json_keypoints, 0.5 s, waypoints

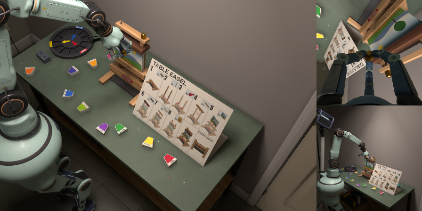R 456 -129 305, 36 -13 -92, 92 23 33, 16, tips 0 -16 146, 13 7 146, -14 8 145. Base. Camera -181 -908 1304, 43 39 -81, 67 -74 0
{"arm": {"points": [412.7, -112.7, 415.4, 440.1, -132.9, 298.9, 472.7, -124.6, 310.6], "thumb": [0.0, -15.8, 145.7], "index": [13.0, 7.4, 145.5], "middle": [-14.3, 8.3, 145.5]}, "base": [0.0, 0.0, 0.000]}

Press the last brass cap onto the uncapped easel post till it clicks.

{"arm": {"points": [524.7, -21.2, 493.4, 531.7, -31.2, 373.6, 550.1, -21.6, 375.7], "thumb": [0.0, 0.7, 137.2], "index": [-7.1, -5.4, 132.5], "middle": [5.9, -5.3, 132.4]}, "base": [0.1, 0.1, 0.000]}
